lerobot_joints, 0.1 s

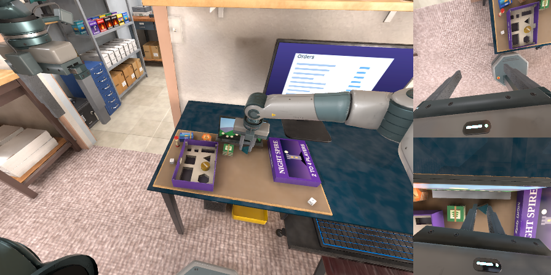R joints 93 21 -107 95 -100 72 -97, 653 -62 38, 19 -2 -98, -10 -100 0, 29. L joints 153 70 -125 123 120 -101 50, 403 402 338, 0 0 -100, 0 -100 0, 128. Torso joints 609. Base. Camera 135 18 588, 70 14 -70, 19 -98 0
{"right_j1.pos": 92.9, "right_j2.pos": 20.7, "right_j3.pos": -106.9, "right_j4.pos": 95.4, "right_j5.pos": -100.0, "right_j6.pos": 72.3, "right_j7.pos": -97.0, "right_grip.pos": 23, "left_j1.pos": 152.8, "left_j2.pos": 69.9, "left_j3.pos": -124.7, "left_j4.pos": 123.1, "left_j5.pos": 119.8, "left_j6.pos": -100.9, "left_j7.pos": 49.8, "left_grip.pos": 100, "t1.pos": 609.5, "forward.pos": 0.0, "left.pos": 0.0, "turn_left.pos": 0.0}

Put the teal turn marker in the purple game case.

{"right_j1.pos": 93.9, "right_j2.pos": 20.9, "right_j3.pos": -106.4, "right_j4.pos": 95.8, "right_j5.pos": -99.1, "right_j6.pos": 73.0, "right_j7.pos": -97.3, "right_grip.pos": 20, "left_j1.pos": 152.8, "left_j2.pos": 70.0, "left_j3.pos": -124.7, "left_j4.pos": 123.2, "left_j5.pos": 119.8, "left_j6.pos": -100.9, "left_j7.pos": 49.8, "left_grip.pos": 100, "t1.pos": 609.5, "forward.pos": 0.1, "left.pos": 0.1, "turn_left.pos": 0.0}
